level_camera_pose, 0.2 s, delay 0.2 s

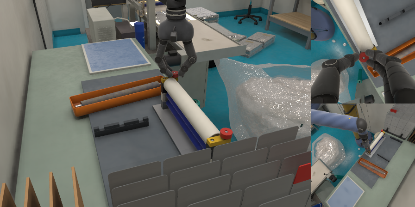R 57 413 843, 0 100 -1, -98 0 20, 17, tips 0 -22 177, 15 15 177, -15 20 178. Base. Camera 1442, -1 54 84, 100 2 0
R514603461500600499402500520017t500500500i500500500m500500500 B500500500

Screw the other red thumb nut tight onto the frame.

R514603462500600500410500543001t500512496i500497499m500489496
